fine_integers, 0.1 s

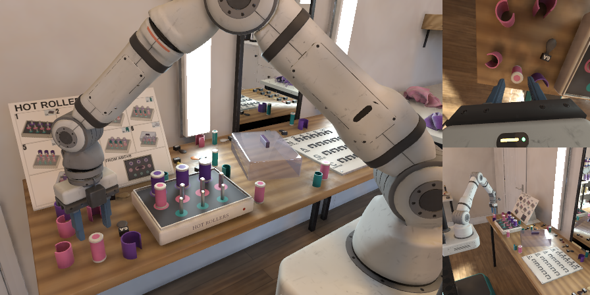R 472 431 89, 1 1 -100, 23 -97 -1, 48. Base. Camera -124 524 533, 74 -52 -41, -56 -83 3
47218,43132,8875,-31123,-3691,-103,4839,0,0,0

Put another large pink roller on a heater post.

47308,42954,6649,-31126,-3689,-89,4838,1,0,0
